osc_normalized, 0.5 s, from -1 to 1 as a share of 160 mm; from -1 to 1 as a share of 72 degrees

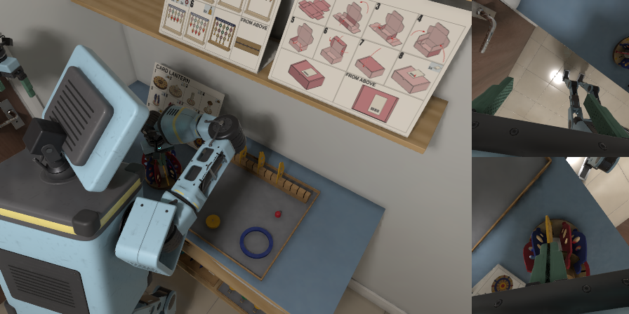R 421 -49 171, 0 0 -100, -63 78 0, 3. L 377 414 463, 0 1 -100, 0 -100 -1, 110. Base. Camera -287 -538 1157, 63 17 -76, 26 -97 0

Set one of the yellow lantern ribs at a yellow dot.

[0.067, 0.055, -0.001, 0.000, 0.000, 0.000, 1.00, 0.000, 0.000, 0.000, 0.000, 0.000, 0.000, -1.00, 0.000, 0.000, 0.000]
